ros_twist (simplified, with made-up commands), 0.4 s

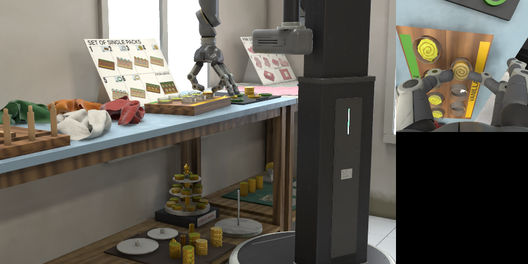R 384 213 64, 0 0 -100, -78 -62 0, 29, tips 0 -30 158, 30 106 171, 0 23 161, -30 105 171. Base. Camera -1518 1248 277, 87 -45 -17, -46 -89 -1

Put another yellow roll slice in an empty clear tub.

twist: {linear: {x: 0.001, y: -0.002, z: 0.063}, angular: {x: 0.00, y: 0.00, z: 0.01}}
gripper: {position: 0.058}
thumb: {thumb_x: 0.000, thumb_y: -0.026, thumb_z: 0.022}
index: {index_x: 0.000, index_y: 0.037, index_z: -0.025}
middle: {middle_x: 0.000, middle_y: 0.041, middle_z: 0.023}
ring: {ring_x: 0.000, ring_y: 0.038, ring_z: -0.025}
cmd_vel: {linear: {x: 0.000, y: 0.000}, angular: {z: 0.000}}
